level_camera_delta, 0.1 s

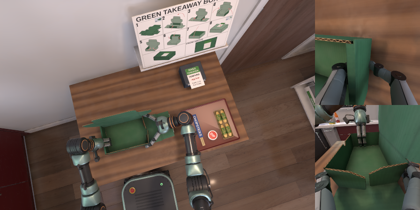R -77 1102 100, -91 36 -21, -22 0 98, 126, tips 0 -86 138, 12 85 140, -12 83 142. L -277 1132 30, 28 96 7, -93 29 -24, 2, tips 0 9 142, 12 -10 146, -12 -10 146. Base. Camera 1147, 0 98 21, 100 0 0

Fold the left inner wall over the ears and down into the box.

R500501502500500500500t500500500i500500500m500497502 L501515499498500500498t500483493i500520492m500517493 B500500500
